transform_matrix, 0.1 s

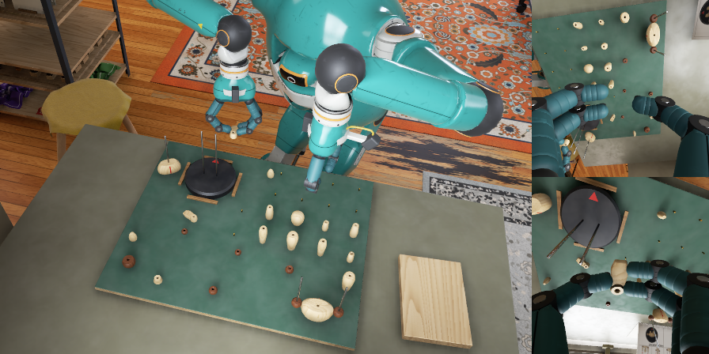R 431 56 191, 13 15 -98, -75 67 0, 12, tips 0 -16 129, 12 14 130, -12 10 130. L 502 338 322, 0 0 -100, 94 34 0, 23, tips 0 21 129, 12 -20 131, -12 -20 131. Base. Camera 1025 646 990, -51 -42 -75, -68 73 5
right matrix: -0.654 -0.745 0.127 0.431 -0.731 0.667 0.148 0.056 -0.195 0.004 -0.981 0.191; gripper: 0.012; thumb: 0.000 -0.016 0.129; index: 0.012 0.014 0.130; middle: -0.012 0.010 0.130
left matrix: -0.342 0.940 0.000 0.502 0.940 0.342 0.001 0.338 0.001 0.001 -1.000 0.322; gripper: 0.023; thumb: 0.000 0.021 0.129; index: 0.012 -0.020 0.131; middle: -0.012 -0.020 0.131
base: 0.000 0.000 0.000

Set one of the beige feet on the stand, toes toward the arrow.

right matrix: -0.721 -0.678 0.141 0.445 -0.664 0.735 0.135 0.025 -0.195 0.004 -0.981 0.199; gripper: 0.000; thumb: 0.000 -0.012 0.127; index: 0.012 0.010 0.128; middle: -0.012 0.006 0.128
left matrix: -0.342 0.940 0.000 0.502 0.940 0.342 0.001 0.338 0.001 0.001 -1.000 0.323; gripper: 0.024; index: 0.012 -0.020 0.130; middle: -0.012 -0.020 0.130
